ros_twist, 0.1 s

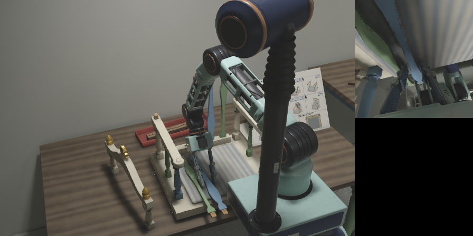R 378 117 45, -58 1 -82, -1 -100 -1, 37. Base. Camera -757 575 1169, 79 -24 -56, -32 -95 -5

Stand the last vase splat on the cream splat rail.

twist: {linear: {x: 0.000, y: 0.000, z: 0.000}, angular: {x: 0.00, y: 0.00, z: 0.00}}
gripper: {position: 0.000}
cmd_vel: {linear: {x: 0.000, y: 0.000}, angular: {z: 0.00}}
